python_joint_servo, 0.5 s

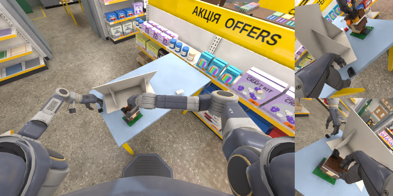R joints 17 61 -100 92 33 -53 47, 431 86 901, 1 1 -100, 71 70 1, 15, tips 15 33 125, 24 63 126, 6 63 126, -10 40 66, -21 40 59. L joints 68 55 -86 53 98 -65 -86, 487 375 822, 0 0 -100, -49 87 0, 46, tips 15 -16 124, 23 -78 125, 6 -77 125, -10 -40 66, -21 -39 60. Torso joints 662. Base. Head 0 56. Camera 103 1 1511, 56 0 -83, 0 -100 0
right.servo_j([0.289, 1.056, -1.751, 1.613, 0.578, -0.934, 0.816])
right.gripper.move(0.015)
right.move_thumb(0.015, 0.033, 0.125)
right.move_index(0.024, 0.063, 0.126)
right.move_middle(0.006, 0.063, 0.126)
right.move_ring(-0.010, 0.040, 0.066)
right.move_little(-0.021, 0.040, 0.059)
left.servo_j([1.180, 0.962, -1.507, 0.929, 1.717, -1.133, -1.508])
left.gripper.move(0.046)
left.move_thumb(0.015, -0.016, 0.124)
left.move_index(0.023, -0.078, 0.125)
left.move_middle(0.006, -0.077, 0.125)
left.move_ring(-0.010, -0.040, 0.066)
left.move_little(-0.021, -0.039, 0.060)
torso.move(0.662)
base.move(0.000, 0.000, 0.000)
head.move(0.001, 0.977)

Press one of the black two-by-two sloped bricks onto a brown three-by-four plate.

right.servo_j([0.268, 1.100, -1.711, 1.644, 0.632, -0.985, 0.806])
right.gripper.move(0.049)
right.move_thumb(0.015, 0.016, 0.125)
right.move_index(0.024, 0.078, 0.125)
right.move_middle(0.006, 0.079, 0.125)
left.servo_j([1.185, 0.962, -1.508, 0.935, 1.716, -1.133, -1.507])
